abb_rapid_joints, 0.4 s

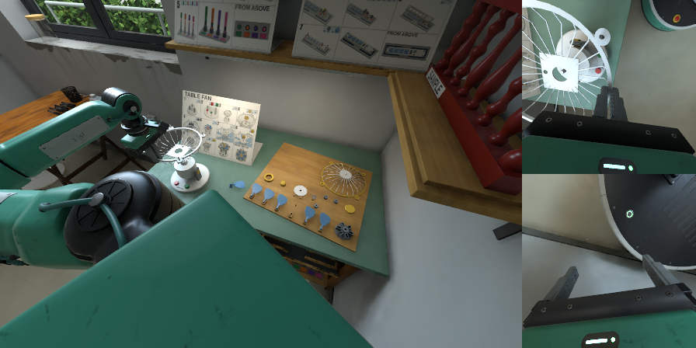R joints -52 10 -5 79 8 -26 44, -82 -305 435, 0 1 -100, 64 77 1, 110. L joints 100 134 -97 120 -96 93 -78, 171 661 1011, 3 1 -100, -90 -43 -3, 6. Torso joints 683. Base. Head 46 49. Camera 103 58 1472, 46 47 -75, 72 -70 0
T_ROB_R: MoveAbsJ [-51.7,10.4,-4.8,78.5,7.7,-26.1,43.8], vmax, fine, tool0;
T_ROB_R: g_MoveTo 110.0;
T_ROB_L: MoveAbsJ [100.4,133.8,-96.6,120.2,-95.9,92.7,-78.1], vmax, fine, tool0;
T_ROB_L: g_MoveTo 5.8;
Set_torso [683.2];
Set_base [0.0,0.0,0.0];
Set_head [45.9,48.6];

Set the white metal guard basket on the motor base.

T_ROB_R: MoveAbsJ [-51.8,10.4,-4.8,78.7,7.7,-26.1,43.8], vmax, fine, tool0;
T_ROB_L: MoveAbsJ [101.4,134.4,-102.9,119.9,-100.0,87.0,-78.2], vmax, fine, tool0;
T_ROB_L: g_MoveTo 0.0;
Set_base [0.1,-0.1,0.0];
Set_head [45.8,48.6];
